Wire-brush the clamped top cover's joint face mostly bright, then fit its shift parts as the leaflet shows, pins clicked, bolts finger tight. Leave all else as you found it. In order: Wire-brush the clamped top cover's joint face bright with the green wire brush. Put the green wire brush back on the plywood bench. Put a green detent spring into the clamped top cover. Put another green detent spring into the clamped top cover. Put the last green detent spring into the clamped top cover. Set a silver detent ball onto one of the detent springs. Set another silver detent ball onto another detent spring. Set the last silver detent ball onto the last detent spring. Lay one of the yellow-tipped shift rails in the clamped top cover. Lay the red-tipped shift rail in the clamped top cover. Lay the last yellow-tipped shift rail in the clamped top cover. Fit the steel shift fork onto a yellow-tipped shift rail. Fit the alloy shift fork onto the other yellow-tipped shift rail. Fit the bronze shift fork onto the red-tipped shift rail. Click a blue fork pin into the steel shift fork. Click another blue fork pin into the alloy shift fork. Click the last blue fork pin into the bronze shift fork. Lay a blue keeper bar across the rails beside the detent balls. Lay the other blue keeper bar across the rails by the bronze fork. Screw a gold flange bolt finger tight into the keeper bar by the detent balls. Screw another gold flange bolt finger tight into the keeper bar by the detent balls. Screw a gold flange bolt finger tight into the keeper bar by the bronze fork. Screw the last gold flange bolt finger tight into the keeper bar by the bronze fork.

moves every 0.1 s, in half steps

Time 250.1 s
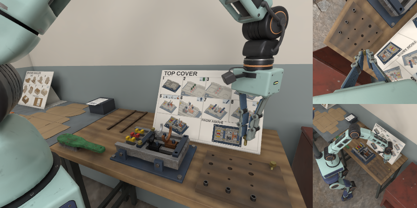C520 R563562354500600501443500582012e494444329

R462476518500400500500
R462484518500400500500
R460488519500398500500
R462492518501402502500
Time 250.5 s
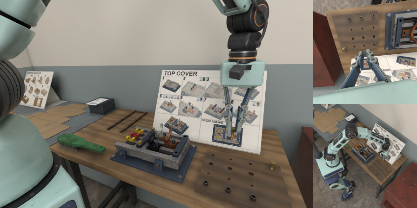C520 R555558358501600501402500521012e490439324

R462494518501400502500
R462496518501400502500
R464496518502402499500
R465498520502402499500
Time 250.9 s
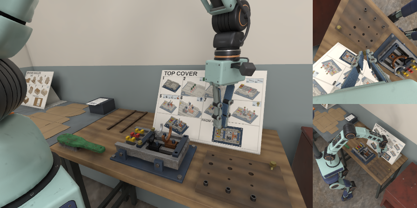C520 R547557362500600501415500448012e488437320

R463498520500402500500
R462500518501400502500
R462500518501400502500e493494490
R460500519503400501500
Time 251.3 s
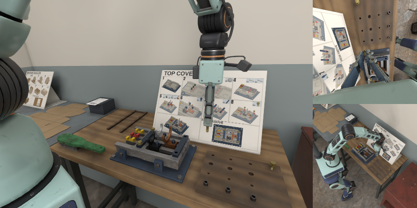C520 R539557366500600500474500404012e487436317

R458500523502400499500
R455500522502400499500
R455500522501404502500
R453510522501410502500
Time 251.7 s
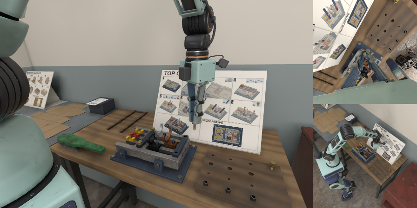C520 R529557371500600500546500411012e486435315

R457520521503420501500e519508488
R471524515502452499500e525514487
R489522505e523514492
R498516501e514510498
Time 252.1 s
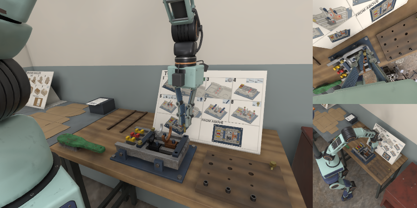C520 R523561374500600501576500435012e490437313

hold
R500500500500500500500
hold
hold
R502504499
